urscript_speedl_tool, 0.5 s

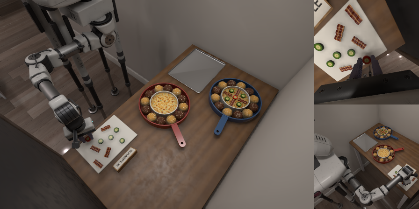R -318 777 317, 0 100 -1, -90 -1 -43, 25. Camera 830, 0 84 54, 100 0 0

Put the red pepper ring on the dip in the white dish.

speedl(in_tool([-0.013, -0.196, -0.054, 0.00, 0.00, 0.00]), a=5)
rq_move(197)
